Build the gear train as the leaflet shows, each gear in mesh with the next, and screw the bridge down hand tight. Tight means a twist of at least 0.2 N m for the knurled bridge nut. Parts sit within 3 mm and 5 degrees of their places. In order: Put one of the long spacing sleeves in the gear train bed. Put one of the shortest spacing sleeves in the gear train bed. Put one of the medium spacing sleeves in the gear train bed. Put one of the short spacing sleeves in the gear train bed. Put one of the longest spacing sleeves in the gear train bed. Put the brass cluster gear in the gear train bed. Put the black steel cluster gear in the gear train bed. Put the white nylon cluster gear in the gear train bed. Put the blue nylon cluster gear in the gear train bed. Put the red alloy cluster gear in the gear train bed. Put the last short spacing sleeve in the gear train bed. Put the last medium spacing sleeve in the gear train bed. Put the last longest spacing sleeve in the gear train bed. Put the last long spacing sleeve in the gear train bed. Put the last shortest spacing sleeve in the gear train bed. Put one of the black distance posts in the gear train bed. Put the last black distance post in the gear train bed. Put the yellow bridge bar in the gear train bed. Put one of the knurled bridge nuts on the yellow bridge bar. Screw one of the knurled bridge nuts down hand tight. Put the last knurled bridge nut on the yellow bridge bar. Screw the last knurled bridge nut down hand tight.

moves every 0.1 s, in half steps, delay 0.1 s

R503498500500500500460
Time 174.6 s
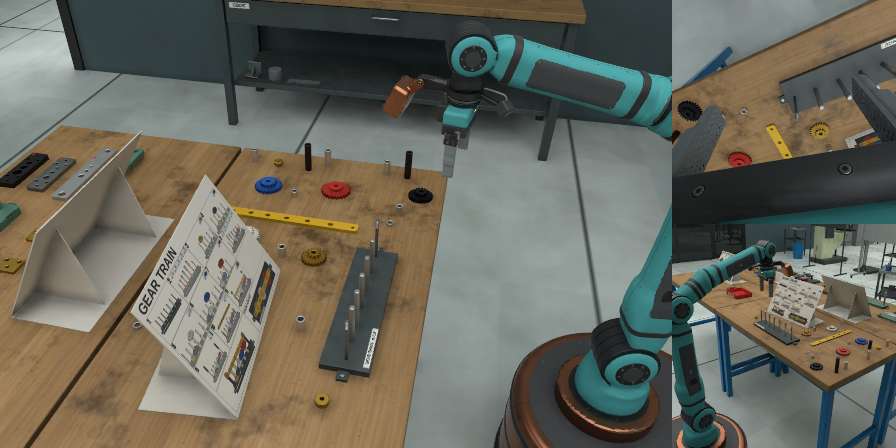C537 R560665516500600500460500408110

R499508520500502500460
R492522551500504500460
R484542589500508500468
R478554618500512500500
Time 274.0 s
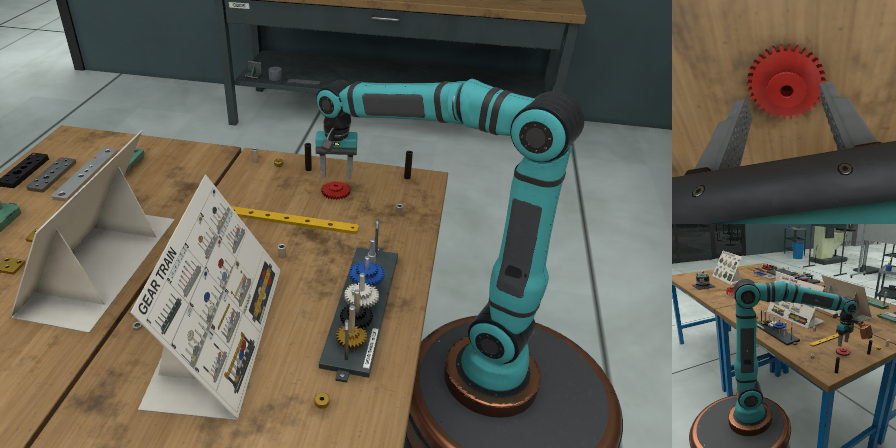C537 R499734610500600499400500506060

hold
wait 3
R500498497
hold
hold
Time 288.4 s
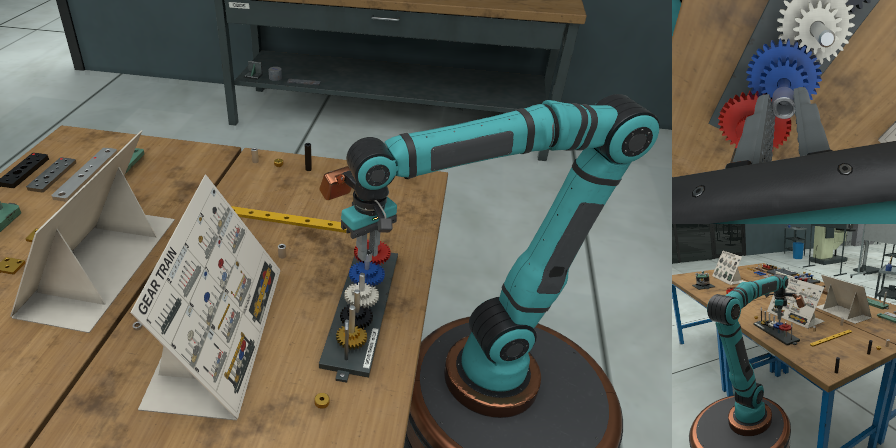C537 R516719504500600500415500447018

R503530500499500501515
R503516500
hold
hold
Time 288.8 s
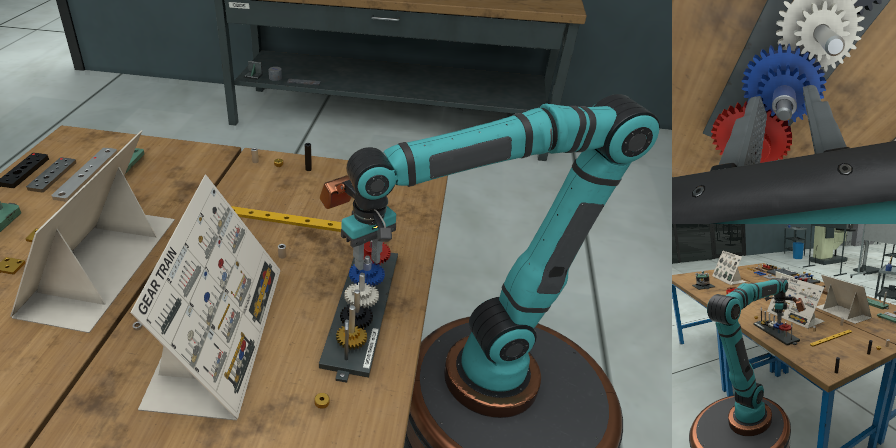C537 R516724504500600500415500447033

hold
hold
R501472499
R496448504
R472432526500502500500
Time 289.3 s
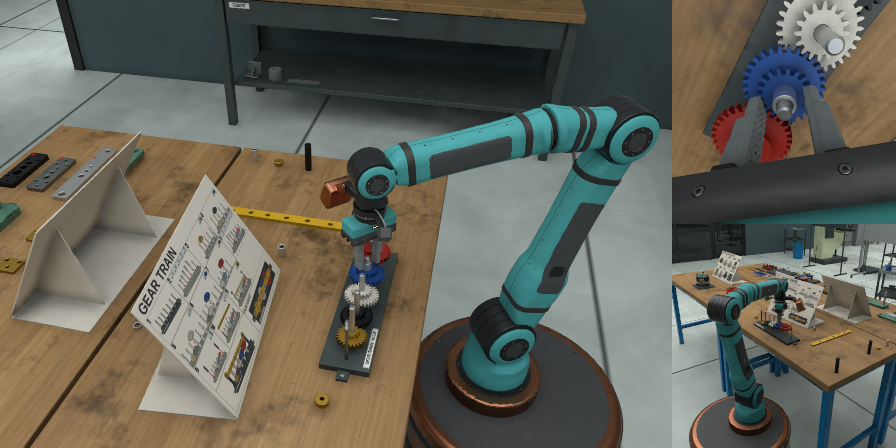C537 R516721504500600500415499447033

R440440553500506500510
R411462577501512499500
R393486588501516499500
R386512592501518499500
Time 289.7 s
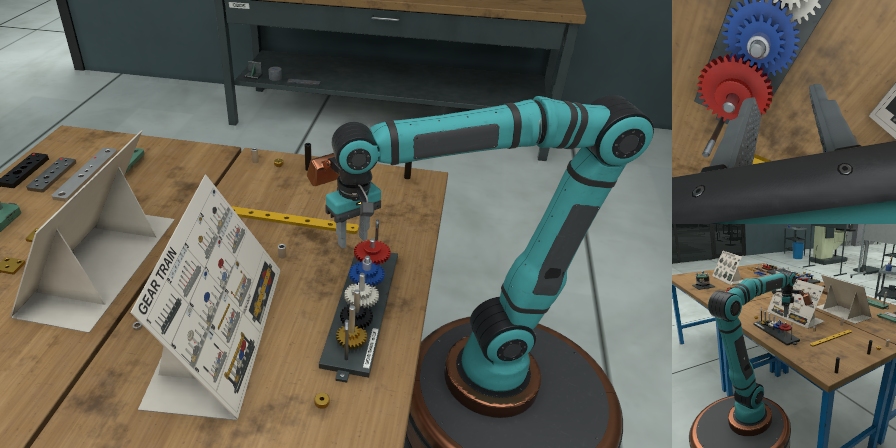C537 R503713515500600500412500452043

R385534590501520501500
R386552583501520501500
R389564575501520501500
R394568565501518501500
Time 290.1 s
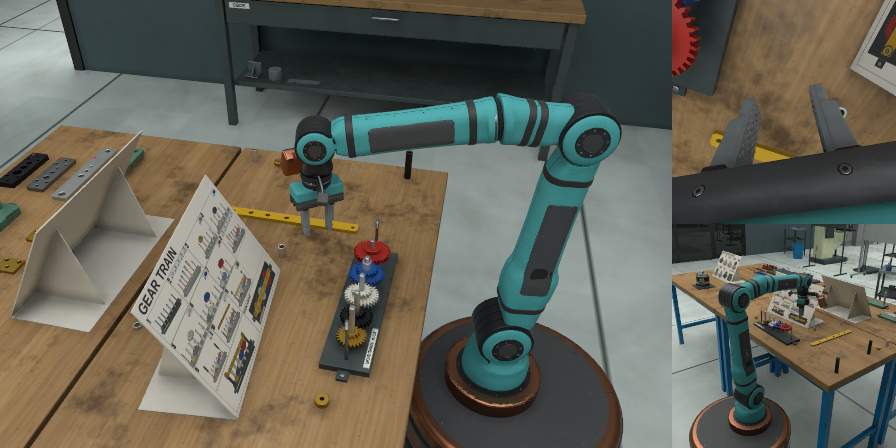C537 R484721529500600499407500463043

R402566556501516501500
R418554543501512501500
R435538533501508501500
R460520518
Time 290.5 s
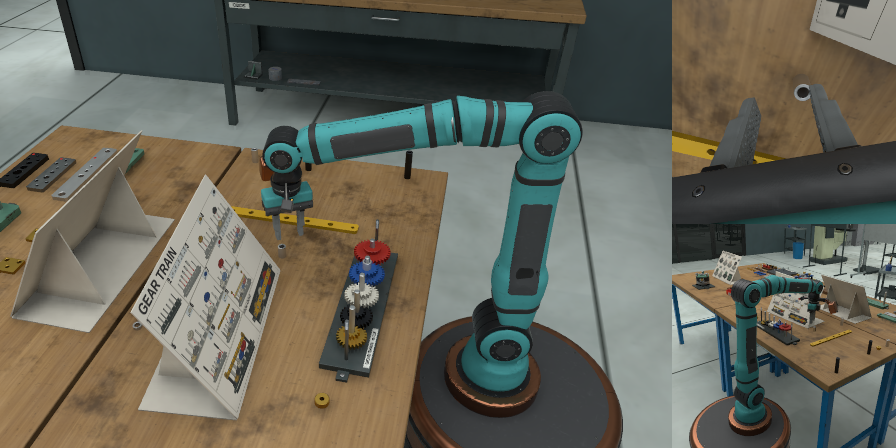C537 R468731537500600499405500470043

R481508509501502501500
hold
hold
hold
R503514500
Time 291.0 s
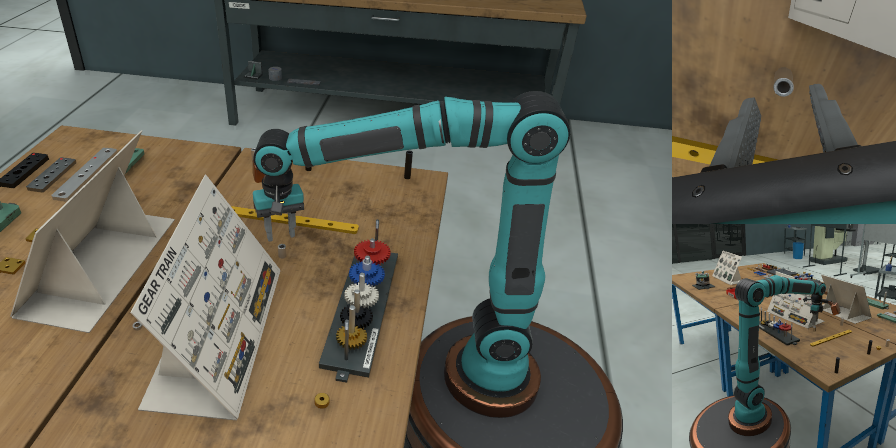C537 R466732538500600500404500471043

R503532500
R503544500
R501542501
R501536501
